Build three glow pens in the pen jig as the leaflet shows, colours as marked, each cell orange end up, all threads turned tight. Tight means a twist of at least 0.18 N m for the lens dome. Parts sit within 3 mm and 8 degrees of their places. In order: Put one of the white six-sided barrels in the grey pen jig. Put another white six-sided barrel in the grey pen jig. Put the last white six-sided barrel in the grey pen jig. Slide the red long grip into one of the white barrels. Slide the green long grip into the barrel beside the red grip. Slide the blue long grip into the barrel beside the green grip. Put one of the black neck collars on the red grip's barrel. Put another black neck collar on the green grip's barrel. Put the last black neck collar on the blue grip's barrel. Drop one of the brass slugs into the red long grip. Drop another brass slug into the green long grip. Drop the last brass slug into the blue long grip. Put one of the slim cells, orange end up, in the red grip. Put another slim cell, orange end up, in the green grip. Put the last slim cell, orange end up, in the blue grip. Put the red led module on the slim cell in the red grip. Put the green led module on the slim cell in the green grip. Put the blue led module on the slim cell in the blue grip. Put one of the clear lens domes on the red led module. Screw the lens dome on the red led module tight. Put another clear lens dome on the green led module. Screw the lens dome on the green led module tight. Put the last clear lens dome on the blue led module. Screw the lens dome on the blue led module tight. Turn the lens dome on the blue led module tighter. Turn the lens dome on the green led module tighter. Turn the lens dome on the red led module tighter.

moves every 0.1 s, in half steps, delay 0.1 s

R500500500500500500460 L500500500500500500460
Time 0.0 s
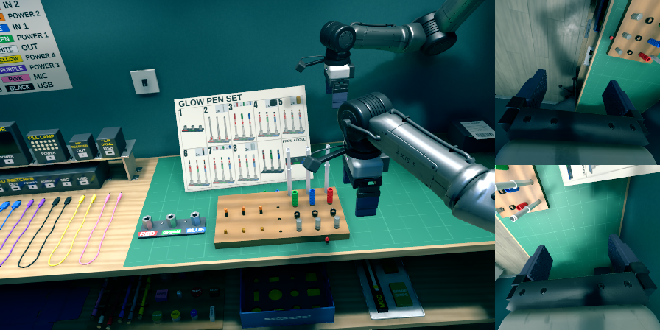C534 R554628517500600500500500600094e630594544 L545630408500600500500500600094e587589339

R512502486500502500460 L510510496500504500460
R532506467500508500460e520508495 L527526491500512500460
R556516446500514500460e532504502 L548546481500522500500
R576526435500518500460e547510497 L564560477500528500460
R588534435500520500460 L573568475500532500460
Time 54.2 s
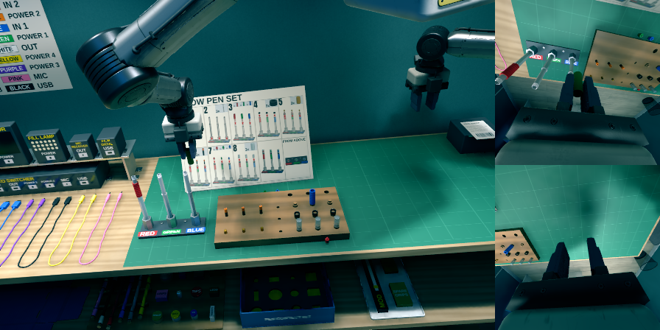C534 R613634504500600500600500508032e682579461 L445638476500600500600500500016e443551406

L411470444
L436496456
L464522474
L487524490
hold
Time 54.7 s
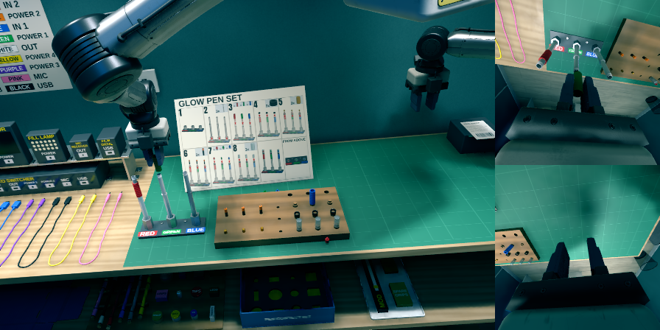C534 R613634504500600500600500508032e682579461 L428636466500600500600500500016e440544399

L499502499
hold
hold
L500502500
L500506500
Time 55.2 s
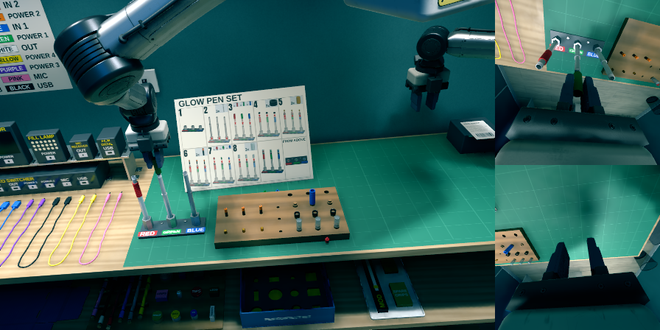C534 R613634504500600500600500508032e682579461 L428637465500600500600500500016e440545399

L501510499
L501512499
L500512500
L500514500
L501500499
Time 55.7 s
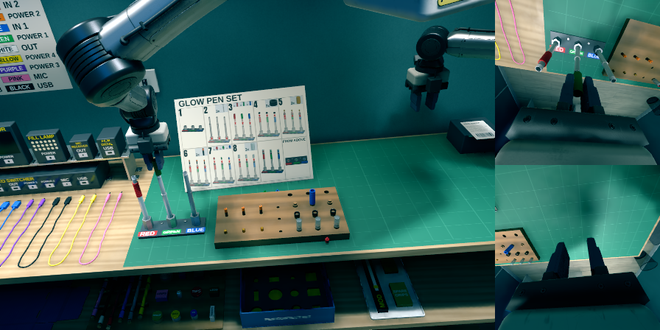C534 R613634504500600500600500508032e682579461 L428638466500600500600500500016e441546399

hold
hold
hold
hold
hold
L500494500
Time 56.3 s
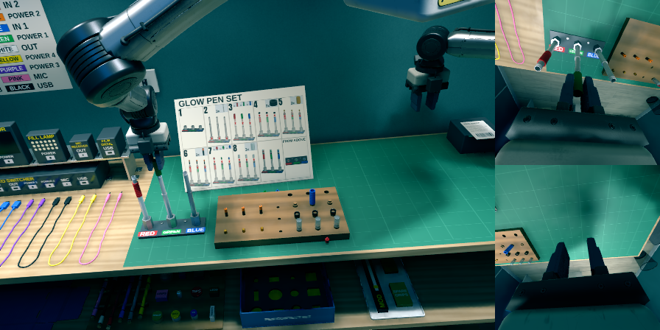C534 R613634504500600500600500508032e682579461 L428638465500600500600500500016e441546399

L501488499
L500490500
L500496500
hold
hold
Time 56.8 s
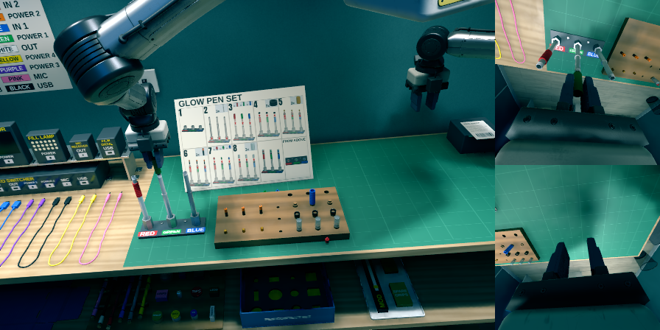C534 R613634504500600500600500508032e682579461 L428637465500600500600500500016e440545399

hold
L501502501
L501504501
L501508501
L500512500
L501512499
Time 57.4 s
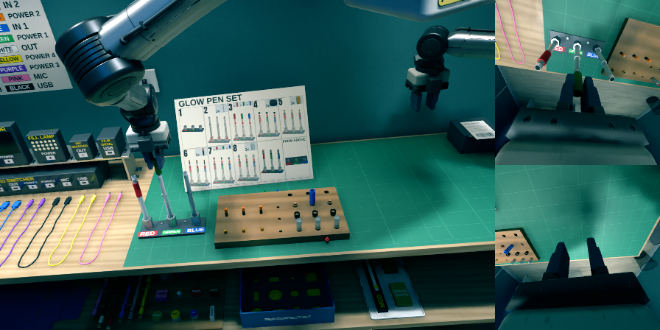C534 R613634504500600500600500508032e682579461 L428638466500600500600500500016e440545399

L500512500
L500496500
hold
hold
hold
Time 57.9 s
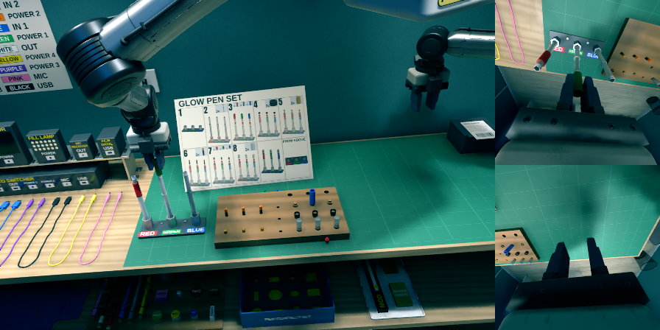C534 R613634504500600500600500508032e682579461 L428638466500600500600500500016e441546399

hold
hold
L500494500
L500488500
hold
hold
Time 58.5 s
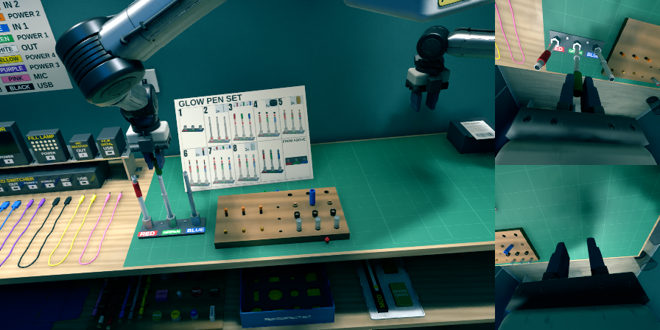C534 R613634504500600500600500508032e682579461 L428638466500600500600500500016e440545399

hold
hold
L500502500
L499506499
L500508500
L500510500
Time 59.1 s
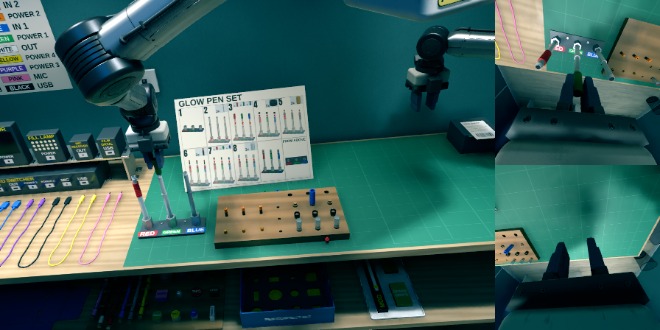C534 R613634504500600500600500508032e682579461 L428637465500600500600500500016e440545399

L500512500
L499512499
L500498500
hold
hold
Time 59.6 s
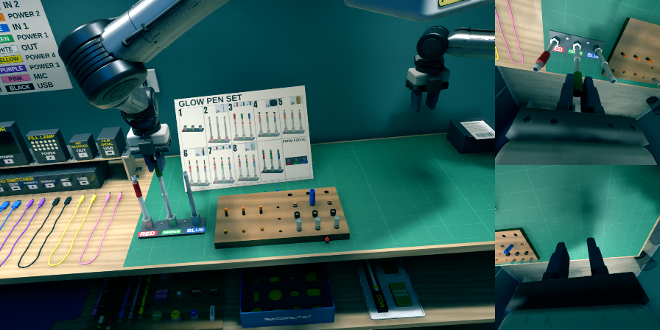C534 R613634504500600500600500508032e682579461 L428639466500600500600500500016e441546399

hold
hold
hold
L500492500
L501486499
L499488499
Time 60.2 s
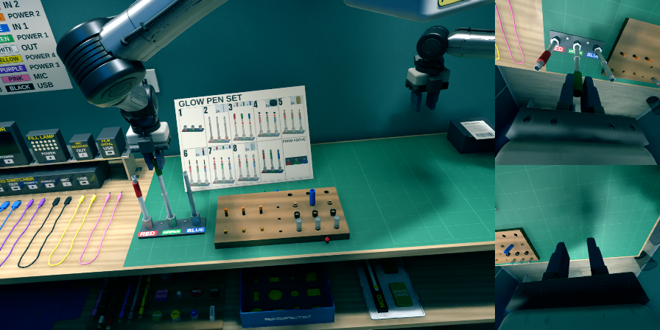C534 R613634504500600500600500508032e682579461 L428638466500600500600500500016e441546399

hold
hold
hold
L501502501
L501504501
L501508501
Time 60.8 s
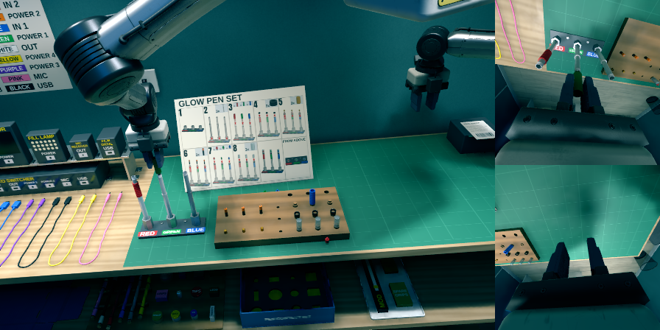C534 R613634504500600500600500508032e682579461 L428637466500600500600500500016e440545399

L500510500
L500512500
L500512500
L500500500
hold
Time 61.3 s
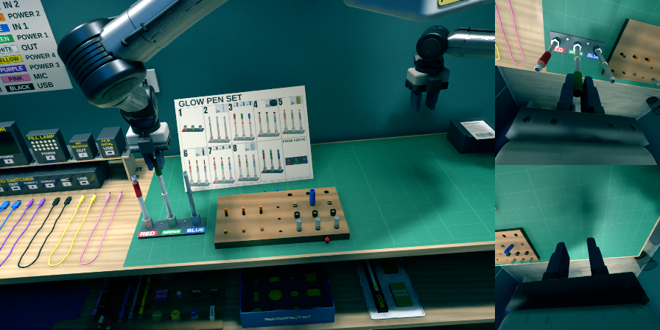C534 R613634504500600500600500508032e682579461 L428639466500600500600500500016e441546399

hold
hold
hold
hold
L500492500
L501488499
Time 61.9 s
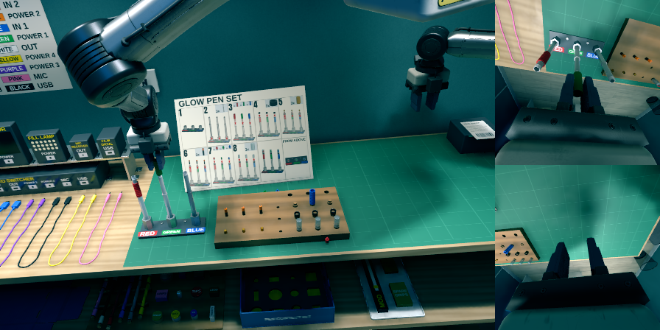C534 R613634504500600500600500508032e682579461 L428638466500600500600500500016e441546399

L499490499
L500496500
hold
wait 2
L499502499
L499506499
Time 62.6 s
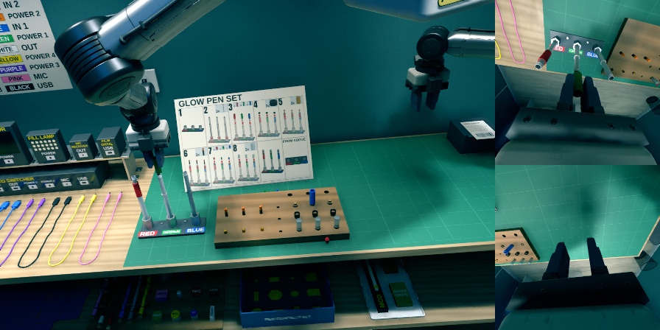C534 R613634504500600500600500508032e682579461 L428637466500600500600500500016e440545399

L499510499
L500512500
L500512500
L500512500
hold
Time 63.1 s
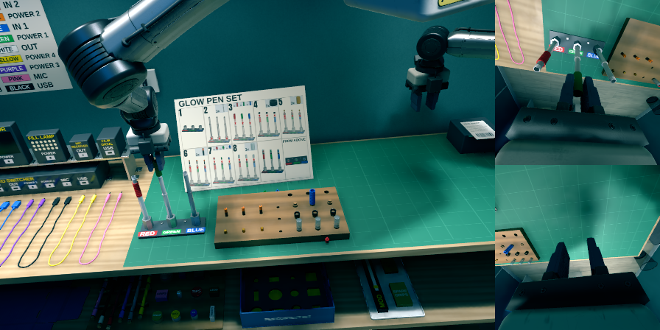C534 R613634504500600500600500508032e682579461 L428639465500600500600500500016e441546399

hold
L500500500
hold
L500502500
L500514500
L500532500
L501548499
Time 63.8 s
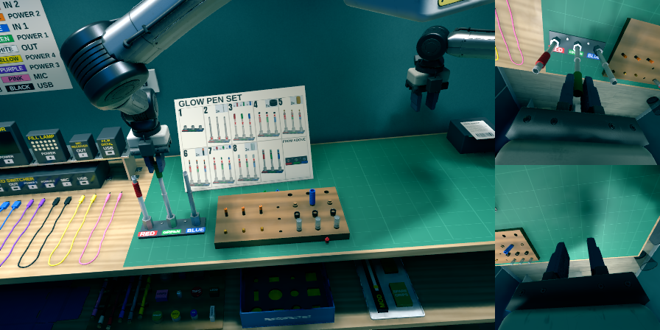C534 R613634504500600500600500508032e682579461 L428641466500600500600500500016e441548400

L501556499
L500552500
L500542500
L500524500
L500510500
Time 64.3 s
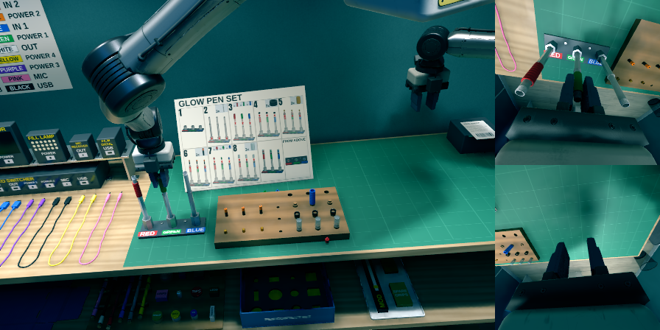C534 R613634504500600500600500508032e682579461 L428653465500600500600500500016e446555405

hold
hold
L500500500500500500517
hold
hold
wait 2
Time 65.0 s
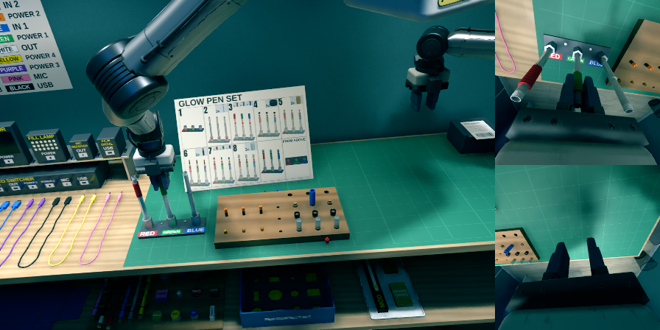C534 R613634504500600500600500508032e682579461 L428655465500600500600500500016e446556405

hold
L500498500
L500478500
L500454500
L513434502
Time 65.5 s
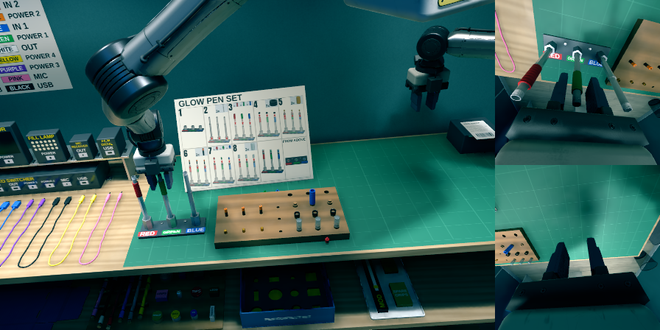C534 R613634504500600500600500508032e682579461 L428653465500600500600500500033e446555405

L537428504
L569442506
L592464506
L607486508
L612498509e507514504
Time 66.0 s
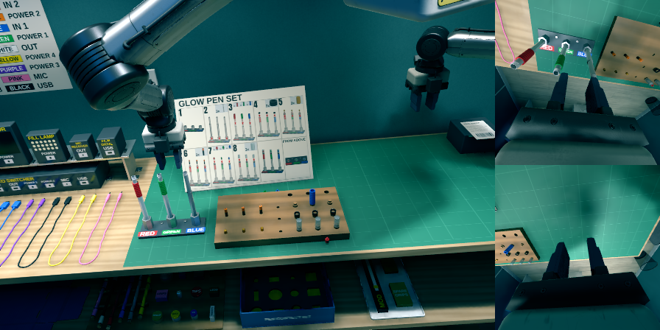C534 R613634504500600500600500508032e682579461 L440638466500600500600500500033e442548398

L609510509
L607522511
L605534508
L605540508
L602540508
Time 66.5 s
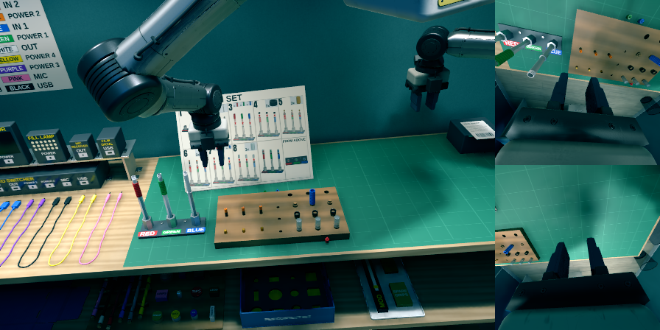C534 R613634504500600500600500508032e682579461 L468642468500600500600500500033e446555400

L602542508
L600542509
L600542509
L600540509
L602540508
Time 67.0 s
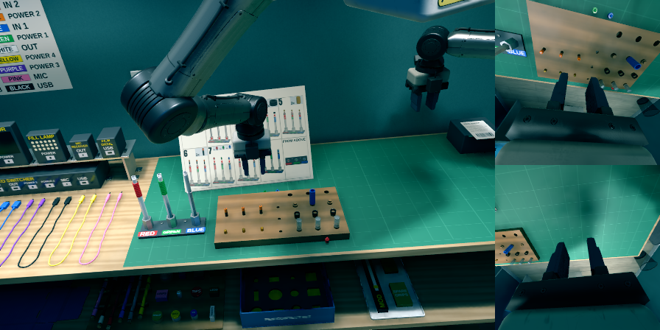C534 R613634504500600500600500508032e682579461 L494652470500600500600500500033e458570406

L602540508
L603542509e563546531
L600542509
L597540509
L572540503
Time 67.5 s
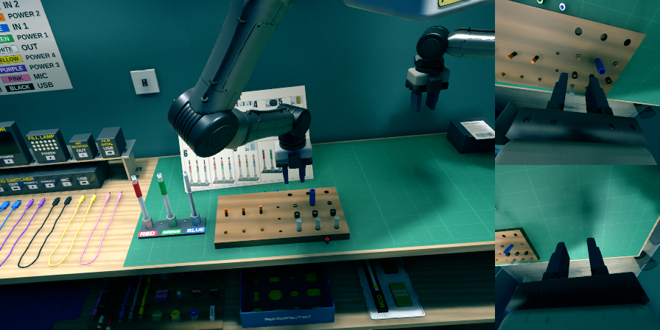C534 R613634504500600500600500508032e682579461 L520663471500600500600500500033e474582413

L541542502
L513530502
hold
hold
hold
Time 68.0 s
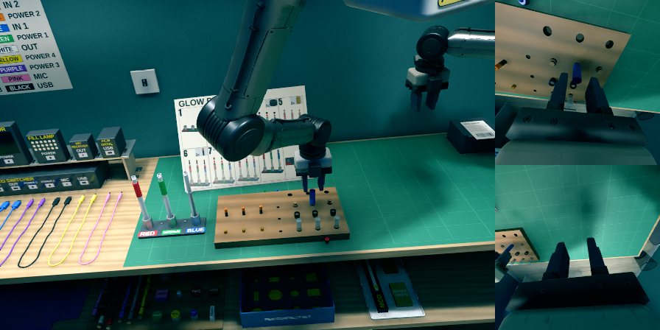C534 R613634504500600500600500508032e682579461 L531671472500600500600500500033e484588416

hold
L500516500
L499532499
L500538500
L500532500
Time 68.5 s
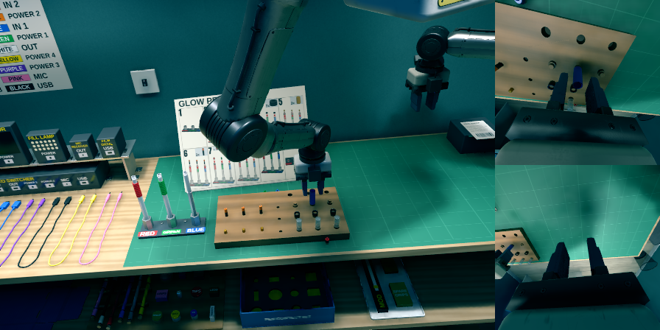C534 R613634504500600500600500508032e682579461 L530675471500600500600500500033e485588416

L500520500
hold
hold
hold
L500500500500502500479
hold
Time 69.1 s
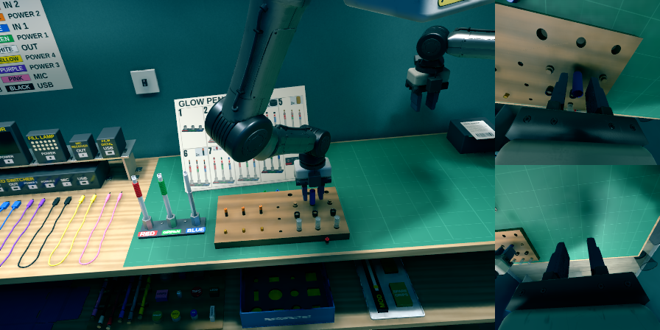C534 R613634504500600500600500508032e682579461 L530679471500600500600500500033e488589417

hold
hold
hold
hold
hold
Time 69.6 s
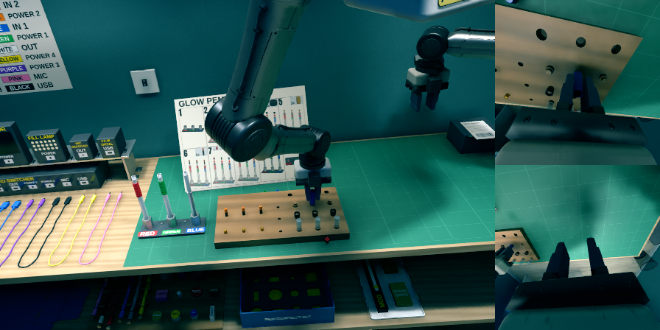C534 R613634504500600500600500508032e682579461 L530679471500600500600500499016e488589417

hold
L496486501500500500495
L489464500
L465448498e452478488
L432448493
L408450491
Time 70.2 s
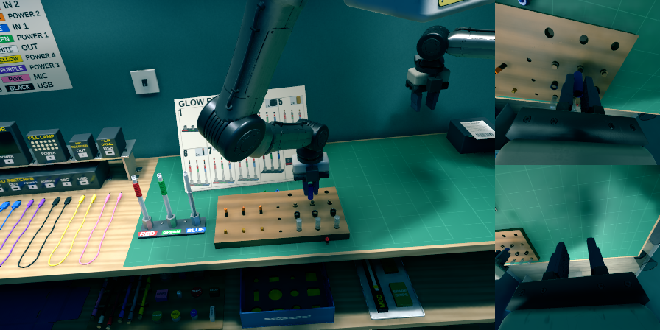C534 R613634504500600500600500508032e682579461 L528673471500600500600500499016e483587416

L401452490
L401452490
L403454491
L401454492
L401452492
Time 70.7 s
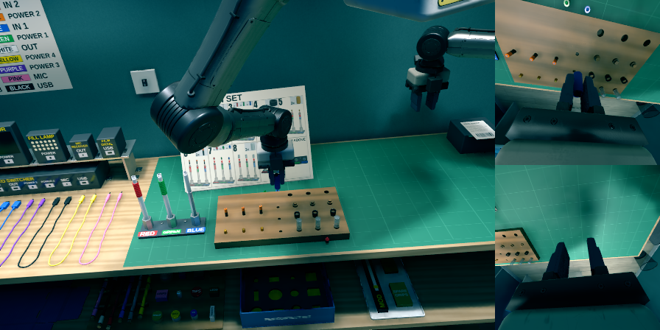C534 R613634504500600500600500508032e682579461 L503660469500600500600500499016e465576408

L401452490
L401452490e445440478
L401454490
L401452492
L403452491
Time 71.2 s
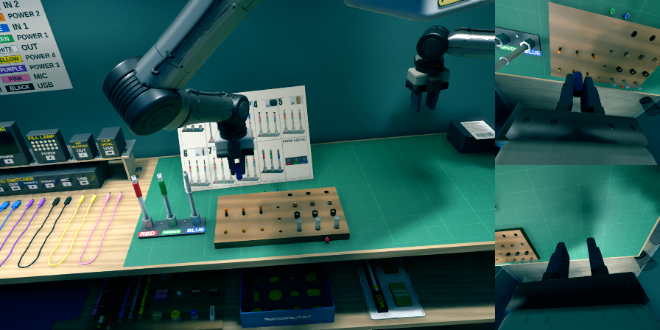C534 R613634504500600500600500508032e682579461 L478648468500600500600500499016e450561402

L403452491
L401454490
L403454491
L420474491
L448504495
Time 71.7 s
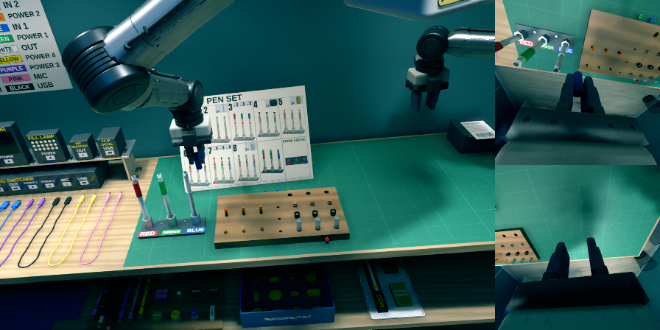C534 R613634504500600500600500508032e682579461 L453636466500600500600500499016e442547397

L476522498
hold
hold
hold
L499502499
